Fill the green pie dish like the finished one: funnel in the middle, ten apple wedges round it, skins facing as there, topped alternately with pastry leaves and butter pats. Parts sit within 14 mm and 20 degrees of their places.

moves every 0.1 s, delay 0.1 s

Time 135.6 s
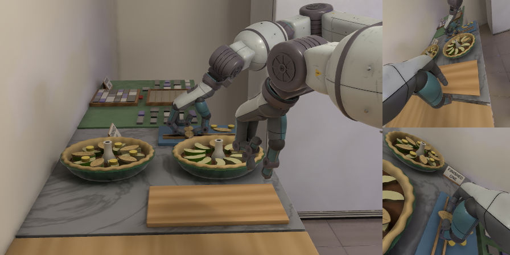C517 R497621617500600500400500503012t524534634i526578636m509554592e609543690 L533590477500600500554500416014t521466653i523417655m508446593e620535369

Rt500502499m500500496
Rt500503499i501497499
R500496500m500500496
R500492500m500500496e500494499
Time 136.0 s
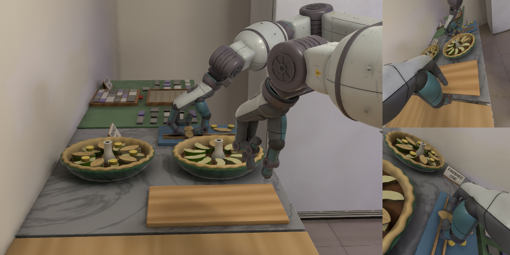C517 R497621617500600500400500503011t524535633i526578635m509554589e609543690 L533590477500600500554500416014t521466653i523417655m508446593e620536369

R502488495500499500500i500497499m500500496
R506485489500497500500t500503499i500496499m500500497
R512485477500493499500
R516483467500490499500
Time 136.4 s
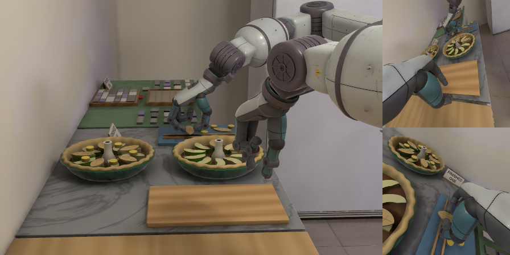C517 R499616614500600500400500500010t525535633i526577635m509554584e610541690 L533590477500600500554500416014t521466653i523417655m508446593e620535369

R522482453500486500500e492492495
R526482444500483500500e489488493
R530484438499481500500e485487490
R531487436499481499500e481490488
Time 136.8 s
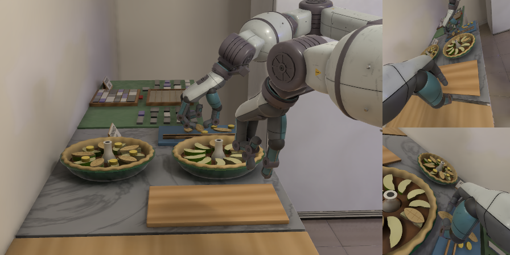C517 R508609595499600501402500480010t525535633i526576635m509554584e605537687 L533590477500600500554500416014t521466653i523417655m508446593e620535369

R531488435499480499500e476488483
R531493437500480499500e473489481
R529497441499482499500e473490480
R526501446499484499500e474490481
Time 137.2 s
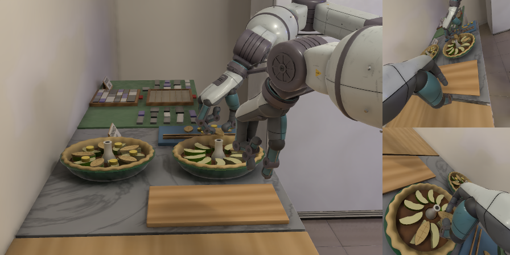C517 R520605569500600501411500454010t525535633i526576635m509554584e595533680 L533590477500600500554500416014t521466653i523417655m508446593e620535369

R521509458499487499500
R515513469499490500500
R508516482
R504515492499498500500
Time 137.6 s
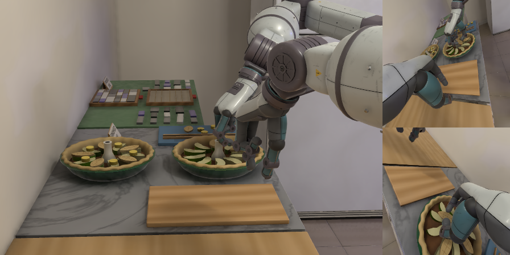C517 R527608553500600501420500440010t525535633i526576635m509554584e587532674 L533590477500600500554500416014t521466653i523417655m508446593e620535369

R501510498499499499500
hold
hold
hold
